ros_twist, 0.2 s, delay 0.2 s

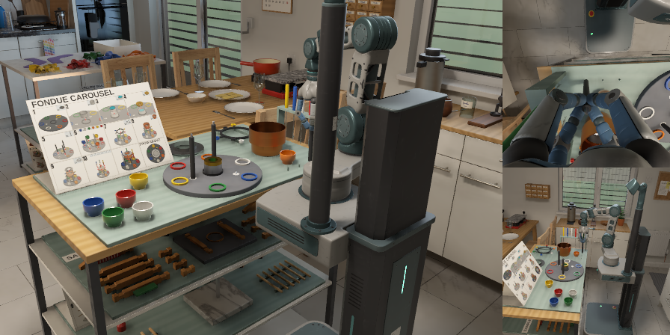R 331 -228 157, 0 0 -100, 74 68 0, 9, tips 0 -13 157, 13 0 157, 0 16 157, -15 0 157. Base. Camera -762 990 673, 70 -60 -39, -65 -76 1

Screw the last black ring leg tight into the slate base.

twist: {linear: {x: 0.027, y: 0.178, z: 0.078}, angular: {x: 0.00, y: -0.01, z: 1.21}}
gripper: {position: 0.000}
thumb: {thumb_x: 0.000, thumb_y: 0.000, thumb_z: 0.000}
index: {index_x: 0.000, index_y: 0.000, index_z: 0.000}
middle: {middle_x: 0.000, middle_y: 0.000, middle_z: 0.000}
ring: {ring_x: 0.000, ring_y: 0.000, ring_z: 0.000}
cmd_vel: {linear: {x: 0.000, y: 0.000}, angular: {z: 0.00}}
